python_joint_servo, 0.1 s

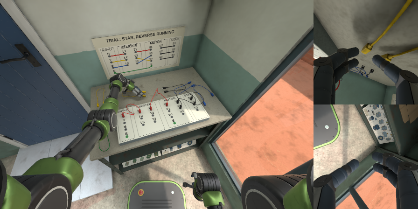R joints -2 -48 129 4 -96 11, 195 -221 695, 43 -6 -90, 89 -16 43, 24, tips 0 -21 145, 12 20 147, -12 20 146. L joints 3 47 38 28 -53 -158, 775 121 816, -4 -68 -73, 92 26 -30, 24, tips 0 21 145, 12 -20 146, -12 -20 147. Torso joints 553. Base. Head 0 53. Camera 107 0 1551, 60 0 -80, 0 -100 0
right.servo_j([-0.027, -0.833, 2.256, 0.063, -1.667, 0.199])
right.gripper.move(0.024)
right.move_thumb(0.000, -0.021, 0.145)
right.move_index(0.012, 0.020, 0.147)
right.move_middle(-0.012, 0.020, 0.146)
left.servo_j([0.052, 0.825, 0.659, 0.495, -0.927, -2.750])
left.gripper.move(0.024)
left.move_thumb(0.000, 0.021, 0.145)
left.move_index(0.012, -0.020, 0.146)
left.move_middle(-0.012, -0.020, 0.147)
torso.move(0.553)
base.move(0.000, 0.000, 0.000)
head.move(0.000, 0.921)

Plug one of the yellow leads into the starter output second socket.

right.move_middle(-0.012, 0.020, 0.147)
left.servo_j([0.040, 0.842, 0.581, 0.510, -0.866, -2.774])
